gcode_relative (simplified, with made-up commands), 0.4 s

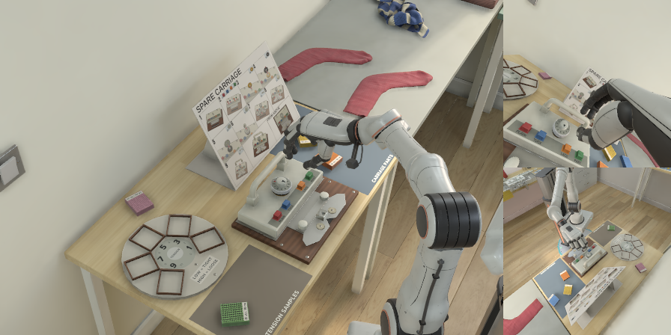R 372 -440 181, 33 -13 -93, 86 -36 36, 31, tips 21 40 176, 34 92 178, 9 92 178, -14 57 94, -30 55 85. Base. Camera 277 847 1391, 12 -71 -70, -98 -19 1

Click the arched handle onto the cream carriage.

G91 G1 X-1.7 Y0.5 Z0.0 A0.0 B0.0 C0.0 S30.7
